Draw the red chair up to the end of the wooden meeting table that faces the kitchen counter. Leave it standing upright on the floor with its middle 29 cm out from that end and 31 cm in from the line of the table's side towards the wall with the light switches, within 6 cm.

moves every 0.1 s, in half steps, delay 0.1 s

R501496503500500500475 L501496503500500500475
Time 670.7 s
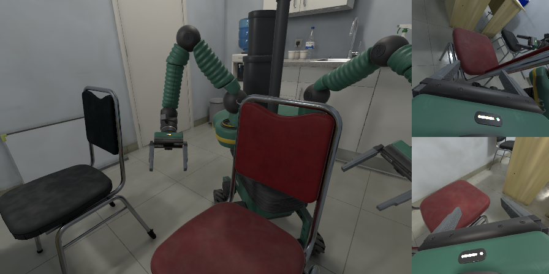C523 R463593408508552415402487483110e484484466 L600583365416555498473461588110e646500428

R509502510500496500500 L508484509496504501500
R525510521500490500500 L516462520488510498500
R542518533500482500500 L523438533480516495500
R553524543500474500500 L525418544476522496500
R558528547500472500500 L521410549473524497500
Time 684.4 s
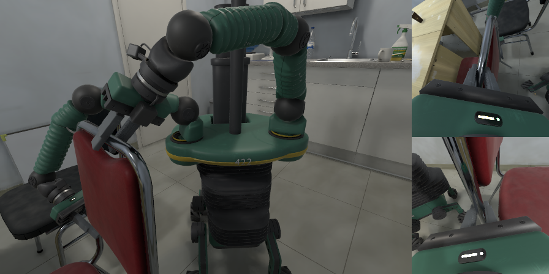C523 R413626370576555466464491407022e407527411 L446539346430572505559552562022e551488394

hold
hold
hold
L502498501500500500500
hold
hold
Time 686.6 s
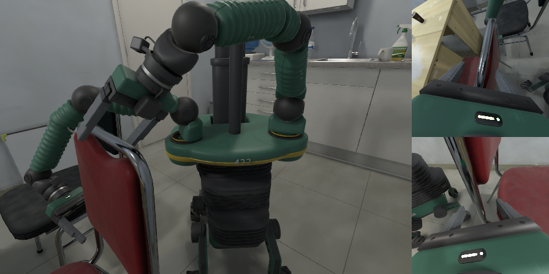C523 R406622373576555466464492407085e406528413 L450533347430571505558552562085e555484397

R426444532 L552426515
R428438533 L552426515
R440442526 L546436513
R455450521 L539448511
R475468511498500499500 L523468508
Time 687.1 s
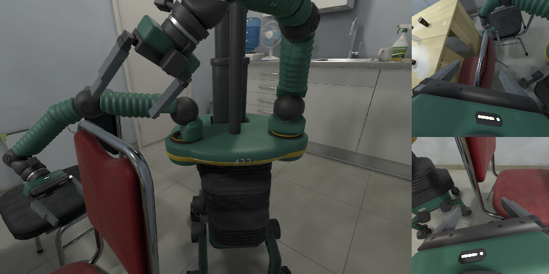C523 R388608380576555466465492407110e404532418 L462516350430572505559552562110e562478404

R492486506 L511486506
hold
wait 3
R502496501
R502494501 L503494503
hold
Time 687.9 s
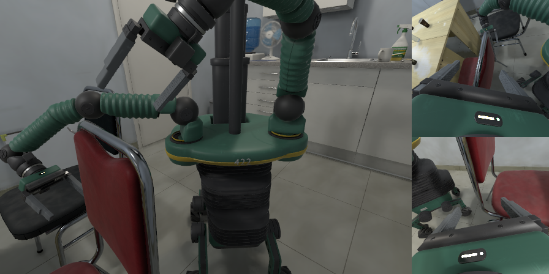C523 R387607381576555466464491407110e403533419 L463515350431572506559552562110e562478404

hold
L501496503
hold
hold
hold
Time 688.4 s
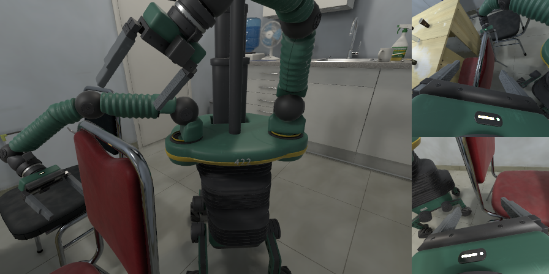C523 R387607381576555466464491407110e403533419 L463514350431572506559552562110e562478404

hold
hold
hold
hold
hold
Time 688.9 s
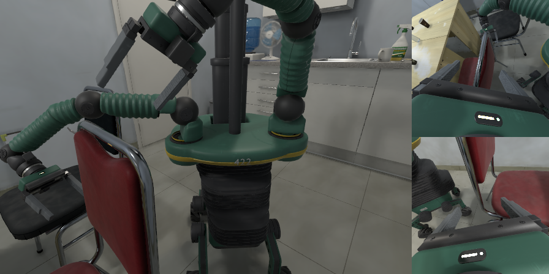C523 R387607381576555466464491407110e403533419 L463514350430572506559552562110e562478404

done
